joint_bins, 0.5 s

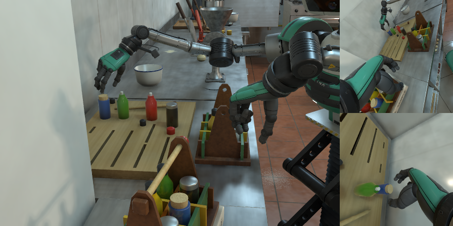R joints 82 41 -44 55 64 -65 -43, 728 -384 151, 30 -30 -91, 78 62 6, 58, tips 15 10 124, 24 84 126, 6 84 125, -10 40 66, -21 39 60. L joints 127 66 -106 86 133 -75 -53, 520 279 213, 2 -7 -100, -32 94 -8, 40, tips 15 -19 124, 24 -75 126, 7 -75 125, -10 -41 66, -21 -39 59. Torso joints 231. Base. Camera 896 930 549, -27 -89 -36, -95 30 -3

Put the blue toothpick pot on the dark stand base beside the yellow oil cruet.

131 120 127 109 126 135 122 155 128 128 128 128 128 128 128 128 128 128 128 128 128 128 128 128 128 128 128 128 128 128 107 128 128 128 128 128 128 128 128 128 128 128 128 128 128 128 128 128 128 128
